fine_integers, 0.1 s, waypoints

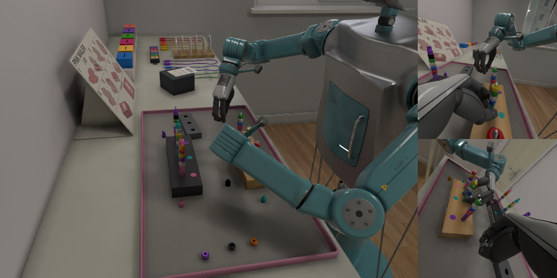R 473 -160 76, 0 0 -100, 61 79 1, 5, tips 15 37 123, 24 56 125, 6 58 125. L 439 1 65, -67 -31 -67, -42 91 0, 12, tips 16 -33 124, 24 -59 125, 6 -60 125. Base. Camera 686 693 547, -17 -83 -54, -98 18 3
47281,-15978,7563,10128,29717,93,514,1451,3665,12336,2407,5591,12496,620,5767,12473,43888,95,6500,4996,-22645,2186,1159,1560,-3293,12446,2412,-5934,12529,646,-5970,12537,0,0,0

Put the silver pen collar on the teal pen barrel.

46771,-13680,12463,9216,30014,94,0,1733,5326,11746,2156,4689,12184,584,4947,12053,43945,142,6559,4995,-22649,2188,0,1660,-4793,11946,2212,-5234,12329,546,-5270,12237,59,33,-5
